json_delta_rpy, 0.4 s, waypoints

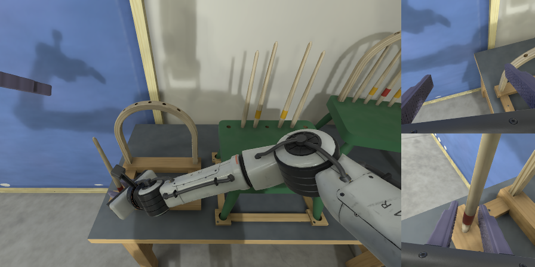R 476 263 73, 45 65 -61, 82 -57 0, 36. L 532 413 402, 76 -10 -65, -14 -99 0, 128. Base. Head 0 42. Camera 154 0 602, 74 0 -67, 0 -100 0

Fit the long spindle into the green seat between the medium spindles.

{"right": {"position": {"x": 0.3, "y": 0.3, "z": 0.3}, "grip": 0.00}, "left": {"position": {"x": -0.1, "y": 0.2, "z": 0.0}}, "base": {"forward": -0.2, "left": 0.0, "turn_left": 0.0}, "head": {"pan": -0.1, "tilt": -0.1}}
